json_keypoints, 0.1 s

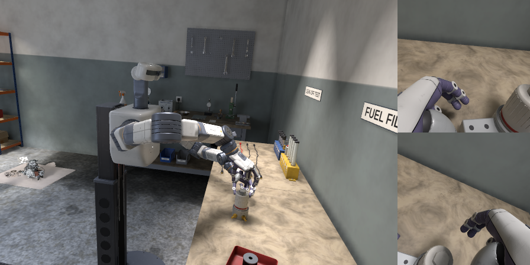R 586 -172 1061, 4 11 -99, 96 -28 0, 76, tips 15 1 124, 24 92 125, 6 92 125, -10 40 66, -22 40 59. L 595 -54 941, 0 -76 -64, -100 -1 0, 56, tips 15 -11 124, 24 -82 126, 6 -83 125, -10 -41 64, -22 -39 58. Base. Camera 515 -1205 1531, -13 96 -26, 99 15 7
{"right": {"points": [581.9, -184.9, 1180.2, 540.1, -159.0, 1060.7, 632.2, -185.6, 1061.2], "thumb": [14.9, 1.3, 124.3], "index": [23.6, 92.1, 125.3], "middle": [6.5, 92.2, 125.2], "ring": [-10.0, 40.3, 65.6], "little": [-21.7, 39.7, 58.6]}, "left": {"points": [594.8, 37.5, 1018.8, 557.2, -54.5, 941.5, 633.4, -54.0, 941.4], "thumb": [14.8, -11.2, 124.1], "index": [23.9, -82.4, 125.7], "middle": [5.8, -82.6, 125.1], "ring": [-10.1, -40.6, 63.6], "little": [-21.7, -38.9, 57.9]}, "base": [0.0, 0.0, 0.000]}

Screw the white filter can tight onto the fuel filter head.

{"right": {"points": [566.9, -223.7, 1196.2, 532.2, -178.7, 1080.0, 623.5, -209.5, 1080.8], "thumb": [15.1, 1.3, 124.3], "index": [23.5, 92.2, 125.3], "middle": [6.3, 93.0, 125.1], "ring": [-10.1, 40.2, 65.3], "little": [-21.6, 39.8, 58.4]}, "left": {"points": [595.6, 58.2, 1058.9, 558.0, -33.6, 981.6, 633.8, -33.3, 981.4], "thumb": [14.4, -10.8, 124.3], "index": [23.9, -82.3, 125.7], "middle": [5.7, -82.6, 125.1], "ring": [-10.1, -40.6, 65.0], "little": [-21.6, -39.3, 59.2]}}
